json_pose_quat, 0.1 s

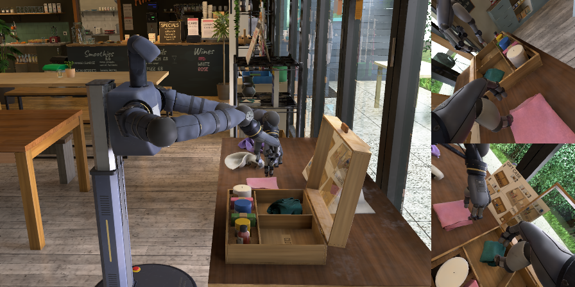R 562 -248 204, 1 0 -100, 86 50 1, 26, tips 15 26 124, 24 68 125, 6 67 125, -10 40 66, -22 40 60. L 585 -70 103, 0 0 -100, 0 100 0, 40, tips 15 -19 124, 24 -74 125, 6 -74 125, -10 -40 66, -21 -39 59. Base. Camera 470 -1740 743, -6 95 -30, 100 6 -2
{"right": {"position": [0.562, -0.248, 0.204], "rotation": [0.003, 0.498, 0.867, 0.004], "gripper": 0.026, "thumb": [0.015, 0.026, 0.124], "index": [0.024, 0.068, 0.125], "middle": [0.006, 0.067, 0.125], "ring": [-0.010, 0.040, 0.066], "little": [-0.022, 0.040, 0.060]}, "left": {"position": [0.585, -0.070, 0.103], "rotation": [0.000, -0.002, 1.000, -0.001], "gripper": 0.040, "thumb": [0.015, -0.019, 0.124], "index": [0.024, -0.074, 0.125], "middle": [0.006, -0.074, 0.125], "ring": [-0.010, -0.040, 0.066], "little": [-0.021, -0.039, 0.059]}, "base": [0.000, 0.000, 0.000]}

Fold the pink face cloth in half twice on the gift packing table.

{"right": {"thumb": [0.015, 0.026, 0.125], "middle": [0.007, 0.067, 0.126], "little": [-0.021, 0.040, 0.060]}, "left": {"position": [0.585, -0.070, 0.102], "rotation": [-0.001, -0.002, 1.000, 0.004], "index": [0.024, -0.075, 0.126], "middle": [0.006, -0.075, 0.126], "ring": [-0.010, -0.040, 0.065]}}
